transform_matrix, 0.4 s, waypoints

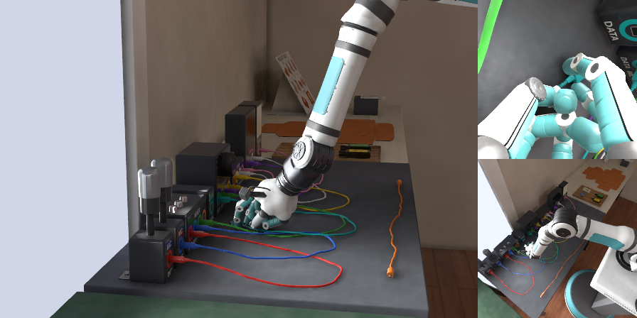R 687 132 2, 58 -29 -76, -22 -96 20, 24, tips 0 15 123, 24 -8 149, 14 21 149, 16 -12 101, 23 8 79. Base. Camera 407 1730 519, 18 -96 -21, -98 -19 0
matrix: 0.785 -0.221 0.579 0.687 -0.054 -0.955 -0.291 0.132 0.617 0.197 -0.762 0.002; gripper: 0.024; thumb: 0.000 0.015 0.123; index: 0.024 -0.008 0.149; middle: 0.014 0.021 0.149; ring: 0.016 -0.012 0.101; little: 0.023 0.008 0.079
base: 0.000 0.000 0.000

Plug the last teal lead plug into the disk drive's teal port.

matrix: 0.789 -0.216 0.575 0.686 -0.053 -0.956 -0.287 0.131 0.612 0.196 -0.766 -0.001; gripper: 0.025; thumb: 0.000 0.028 0.100; index: 0.003 0.000 0.139; middle: 0.007 0.010 0.145; ring: 0.012 -0.017 0.093; little: 0.021 0.007 0.093
